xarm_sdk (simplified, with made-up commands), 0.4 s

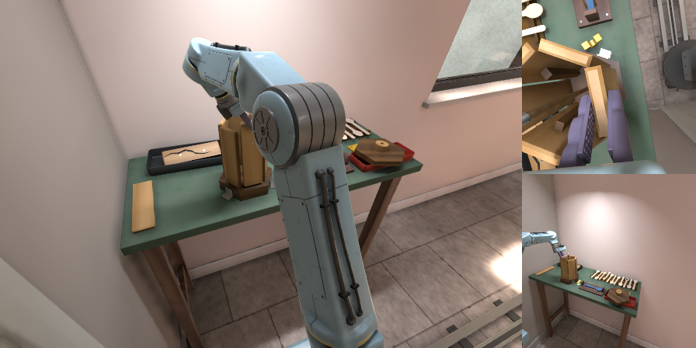R 595 -29 1298, 0 -51 -86, -100 0 0, 13. Base. Head -21 38. Camera 21 154 1594, 74 -28 -61, -35 -94 0
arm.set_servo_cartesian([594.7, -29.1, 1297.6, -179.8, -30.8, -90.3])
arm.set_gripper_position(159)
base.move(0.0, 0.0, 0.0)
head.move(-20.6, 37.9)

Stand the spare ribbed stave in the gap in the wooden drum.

arm.set_servo_cartesian([597.5, -28.6, 1291.0, -180.3, -30.6, -90.0])
arm.set_gripper_position(0)
base.move(0.0, -0.1, 0.0)
head.move(-20.4, 37.9)
